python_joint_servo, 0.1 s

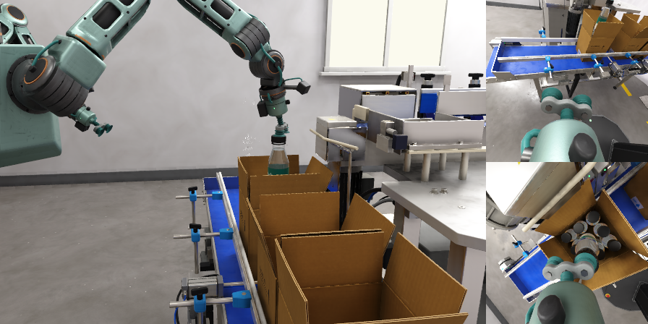R joints 141 9 -41 101 -24 -23 -133, 529 -527 365, 28 -11 -95, -90 -36 -22, 0. L joints 131 36 19 142 -20 18 87, 409 85 324, 36 -75 -55, -92 -38 -7, 40. Torso joints 627. Camera -417 -1115 578, 77 59 -25, 61 -79 0
right.servo_j([2.467, 0.163, -0.714, 1.768, -0.427, -0.400, -2.313])
right.gripper.move(0.000)
left.servo_j([2.278, 0.630, 0.324, 2.486, -0.343, 0.322, 1.514])
left.gripper.move(0.040)
torso.move(0.627)

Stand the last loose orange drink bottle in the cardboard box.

right.servo_j([2.437, 0.184, -0.702, 1.792, -0.429, -0.321, -2.324])
left.servo_j([2.277, 0.632, 0.324, 2.487, -0.344, 0.322, 1.512])
